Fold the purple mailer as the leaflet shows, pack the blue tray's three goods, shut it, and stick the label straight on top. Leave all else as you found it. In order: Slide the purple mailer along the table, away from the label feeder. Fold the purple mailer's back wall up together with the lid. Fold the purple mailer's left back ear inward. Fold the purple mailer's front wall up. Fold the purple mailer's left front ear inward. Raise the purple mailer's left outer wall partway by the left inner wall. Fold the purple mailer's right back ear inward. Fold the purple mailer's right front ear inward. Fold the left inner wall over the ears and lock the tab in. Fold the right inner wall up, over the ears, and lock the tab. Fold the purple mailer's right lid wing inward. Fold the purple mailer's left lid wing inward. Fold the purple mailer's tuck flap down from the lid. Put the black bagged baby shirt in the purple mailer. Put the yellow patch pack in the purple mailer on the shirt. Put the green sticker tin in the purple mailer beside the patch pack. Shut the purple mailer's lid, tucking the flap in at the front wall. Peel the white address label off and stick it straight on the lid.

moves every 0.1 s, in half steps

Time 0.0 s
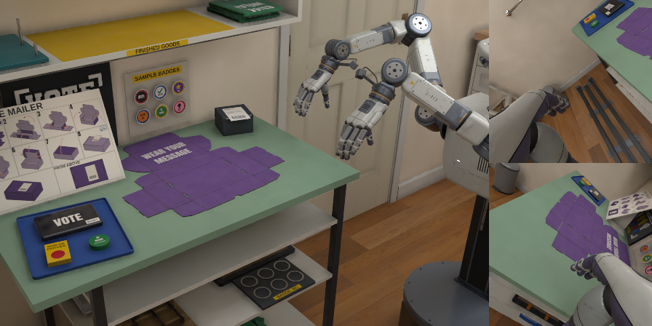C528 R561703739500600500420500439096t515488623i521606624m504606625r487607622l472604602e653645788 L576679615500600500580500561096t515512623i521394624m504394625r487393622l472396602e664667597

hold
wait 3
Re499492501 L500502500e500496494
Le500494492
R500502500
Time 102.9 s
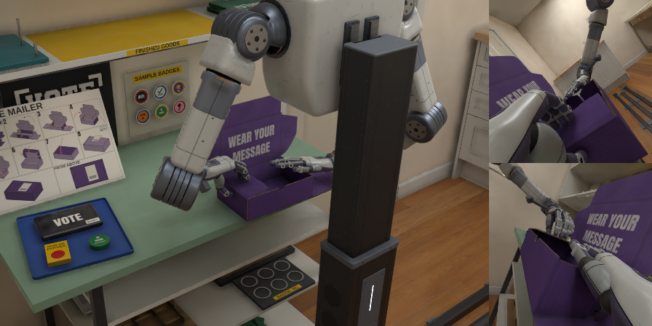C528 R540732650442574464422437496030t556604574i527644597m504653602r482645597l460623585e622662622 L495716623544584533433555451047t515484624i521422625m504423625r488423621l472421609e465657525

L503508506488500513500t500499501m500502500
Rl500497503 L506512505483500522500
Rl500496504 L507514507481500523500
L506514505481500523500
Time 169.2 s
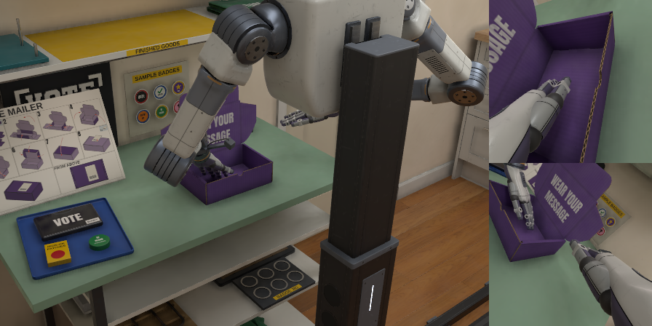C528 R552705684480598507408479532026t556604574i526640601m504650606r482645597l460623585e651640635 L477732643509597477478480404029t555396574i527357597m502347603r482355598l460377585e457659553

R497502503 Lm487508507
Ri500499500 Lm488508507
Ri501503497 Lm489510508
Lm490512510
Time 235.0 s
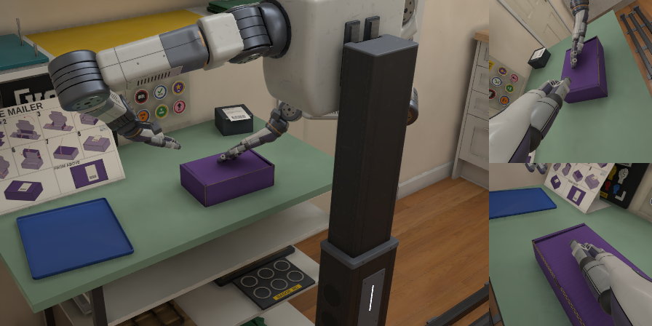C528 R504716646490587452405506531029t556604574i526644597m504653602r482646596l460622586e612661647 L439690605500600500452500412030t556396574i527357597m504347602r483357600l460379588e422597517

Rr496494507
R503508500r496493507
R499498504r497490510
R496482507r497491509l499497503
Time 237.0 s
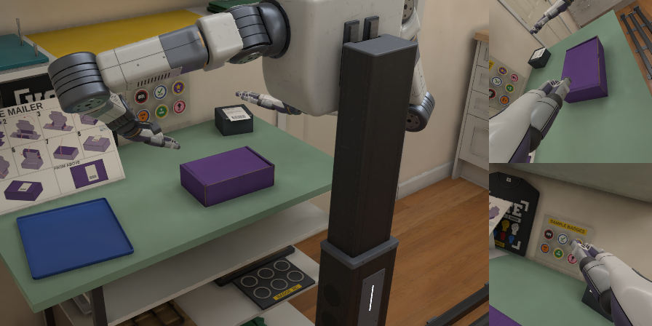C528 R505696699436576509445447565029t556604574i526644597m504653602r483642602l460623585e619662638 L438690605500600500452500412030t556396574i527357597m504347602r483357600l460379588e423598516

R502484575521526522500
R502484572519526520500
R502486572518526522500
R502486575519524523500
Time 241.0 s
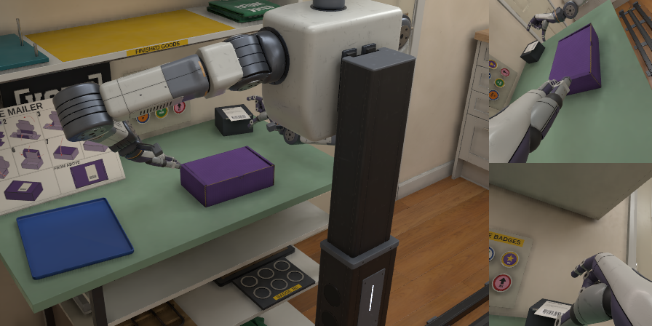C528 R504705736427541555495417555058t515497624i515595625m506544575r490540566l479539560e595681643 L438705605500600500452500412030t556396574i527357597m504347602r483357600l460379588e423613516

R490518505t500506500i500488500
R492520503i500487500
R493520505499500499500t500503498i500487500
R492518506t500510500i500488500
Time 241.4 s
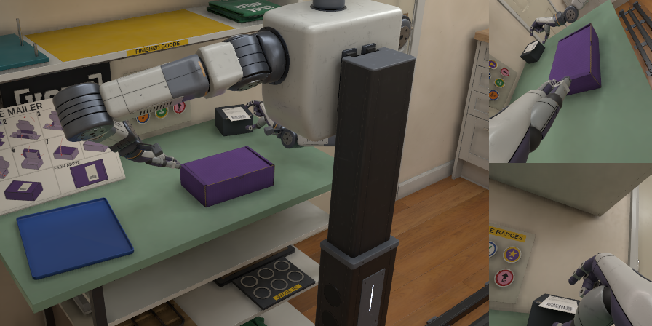C528 R502710737428541555495417556040t515505624i515577625m506544575r490540566l479539560e592680645 L438705605500600500452500412030t556396574i527357597m504347602r483357600l460379588e423613516

R490518505t500512500i500489500
R490520505t500511500i500495500
R490520505t500510500i500496500
R490520505t500510500
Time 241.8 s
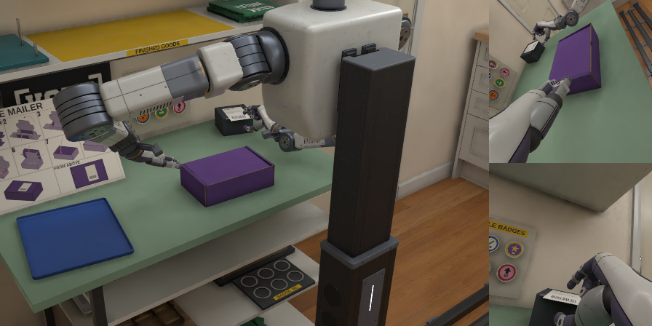C528 R500713738428542555495417556025t515517624i515570625m506544575r490540566l479539560e589680648 L438705605500600500452500412030t556396574i527357597m504347602r483357600l460379588e423613516

R490518505t501506499i501490498m500500499r500500499l500500499
R490518505t500503500i500499500m500500499r500499500
Rt501508498i501492498r500500499
Rt501519495i502484495m500500497r500500497l500500498
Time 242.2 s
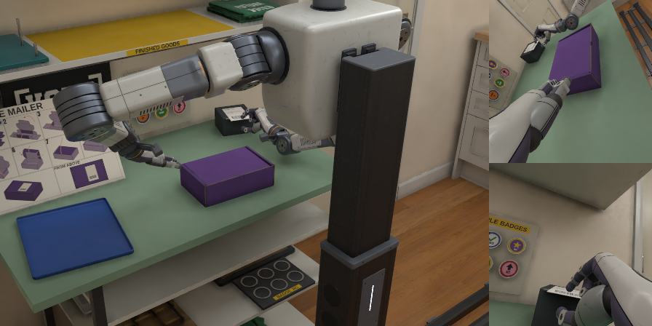C528 R498717739428541555495417556011t516527623i516563624m506544574r490540565l479539559e585679650 L438705605500600500452500412030t556396574i527357597m504347602r483357600l460379588e423613516

Rt499500501i499504501m500500501r500500501l500500501
Rt499494502r500500501
Rm500500502r500500502
R499502507l501500500
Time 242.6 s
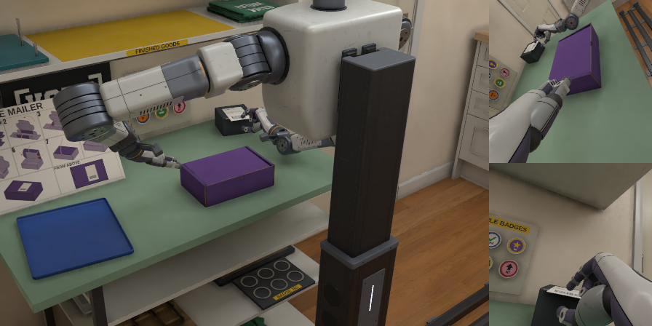C528 R498717739428542555495417556016t515526625i515568626m506544574r490540566l478539560e585679650 L438705605500600500452500412030t556396574i527357597m504347602r483357600l460379588e423613516

R495504520i500501500
R491502530
R490500529 L500500500
R491500524
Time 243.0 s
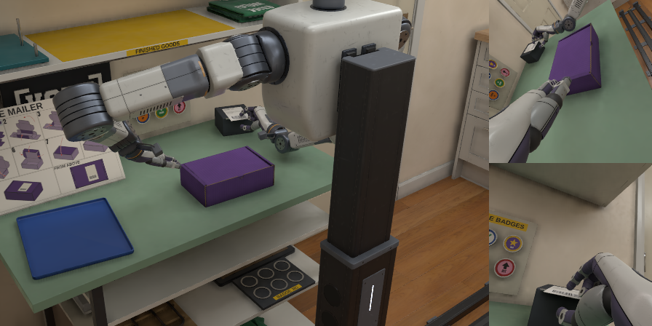C528 R497717744428542555495417556016t515525625i515569626m506544574r490540566l479539560e582677654 L438705605500600500452500412030t556396574i527357597m504347602r483357600l460379588e423613516

R491500522
R494500519
R496500510
hold
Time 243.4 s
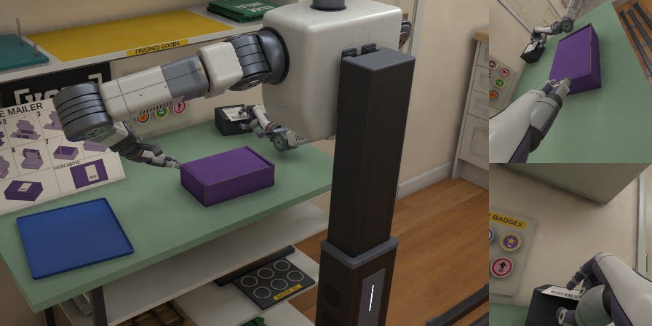C528 R496717747428542555495417556016t515525625i515569626m506544574r490540566l479539560e578675658 L438705605500600500452500412030t556396574i527357597m504347602r483357600l460379588e423613516

hold
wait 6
Rt500506500i500494500
hold
Rt500506500i500494500
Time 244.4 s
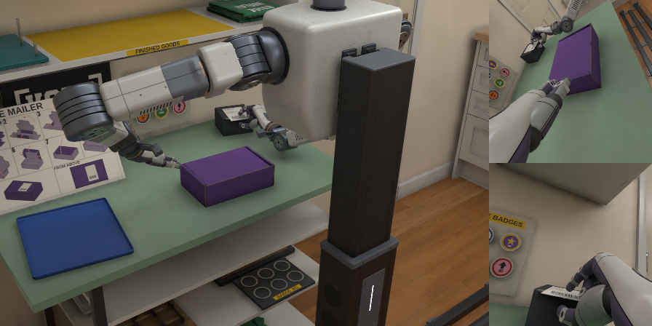C528 R496717747428542555495417556010t515529625i515565626m506544574r490540566l479539560e578675658 L438705605500600500452500412030t556396574i527357597m504347602r483357600l460379588e423613516

Rt500505500i500494500
Rt500505500i501494500
Rt500505500i501494500
Rt500505500i501494500
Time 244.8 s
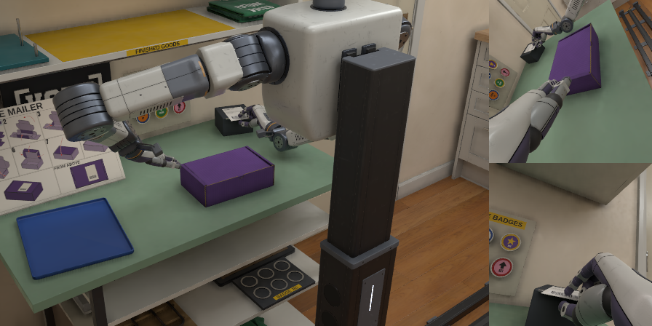C528 R496717747428542555495417556002t515534625i516559626m506544574r490540566l479539560e578675658 L438705605500600500452500412030t556396574i527357597m504347602r483357600l460379588e423613516

Rt500505500i501494500
R499500499t500505499i500499499
Rt500505500i500500499
Rt501503499i501493498
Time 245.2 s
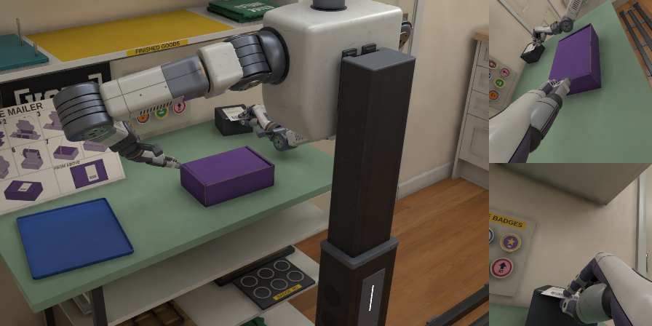C528 R496717747428541555495417556000t515539625i516555627m506544574r490540566l479539560e578675658 L438705605500600500452500412030t556396574i527357597m504347602r483357600l460379588e423613516

Rt501507497i502489496m500500498r500500498l500500498
Rt501511496i502486495m500500497r500500497l500500497
Rt502512495i502487495m500500497l501500497
Rm500500497r500500497l501500497
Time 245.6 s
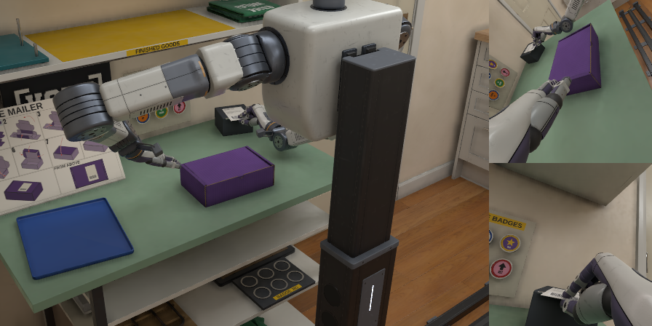C528 R496716747428541555495417555000t514539624i517552626m506544572r490540563l479539557e578675658 L438705605500600500452500412030t556396574i527357597m504347602r483357600l460379588e423613516

R501502499i502489496m500500497r500500497
R500492500t502511496m500500497l500500498 L503500506
R499480504m500500497r500500497l500500498 L508500512500502500500
R498468509 L512500516
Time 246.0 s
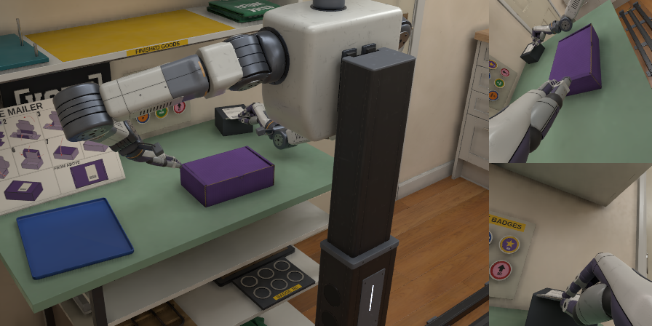C528 R496714747428541555495417556000t515539624i517550625m506544568r490540560l479539554e580675657 L439705606500600500452500413030t556396574i527357597m504347602r483357600l460379588e422614517

R496462510t502511497i501494498m500500497r500501497l500501498 L511500515
R495456512t501509498i500496499m500500497l500501498 L511500515501502499500
R496454513t502505499i500499500 L511500515
R499452510t502505498m500501500r499502500l500501500 L509502517
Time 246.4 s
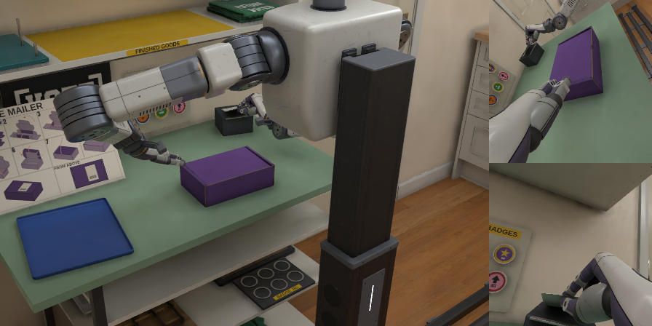C528 R495706750428542555495417556000t515540624i517551626m506544565r490541557l479540552e583676657 L441705609501600501450501413030t556396574i527357597m504347602r483357600l460379588e422615520

R500450503 L509502517501502501500
R505442486m500500502r500501501l500500501 L511500515
R511440464 L511500515501504499500
R519448438500498500500 L511500515
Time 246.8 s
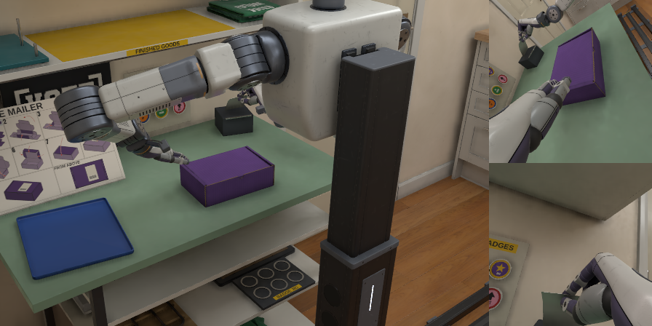C528 R496695747428542555495417556000t515540624i517552626m506544566r490542558l478541553e587679651 L443706612501600501449502414030t556396574i527357597m504347602r483357600l460379588e421617522

R521460418500496500500 L511500515
R521478400501494501500r500500501l501500501 L511500515501502501500
R519492390501490501500t501506499i500495498 L512500516
R519502385501488501500t502507498i501494497m500500499r499500500l500501500 L509500517
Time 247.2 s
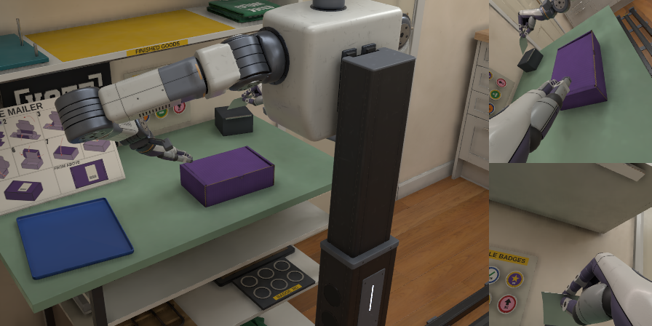C528 R500689728426542552492417555000t515540624i517552626m506544566r490542559l479540554e596683634 L445706616501600502448502415030t556396574i527357597m504347602r483357600l460379588e420618525

R516502385500488500500t502508498i501492497m500501498r499501498l500501499 L509500517501502499500
R518502386500490500500t502508497i502490497l500501498 L509502517
R518502383500488500500t502509497i502489496m500501498r500501498 L511502515
R518502386501488501500i502488496 L511502515500502500500
